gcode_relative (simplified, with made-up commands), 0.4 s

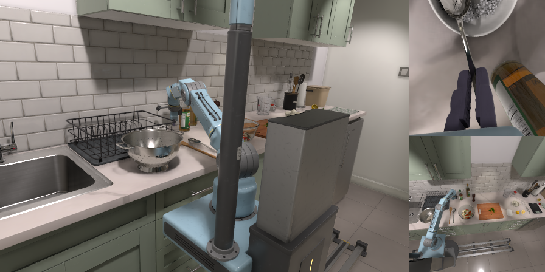R 748 -270 969, 19 -14 -97, 76 -60 24, 7. Base. Camera -441 653 1351, 68 -67 -29, -69 -72 5

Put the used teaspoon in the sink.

G91 G1 X-10.8 Y4.2 Z-8.0 A11.9 B0.9 C-9.2 S0.3
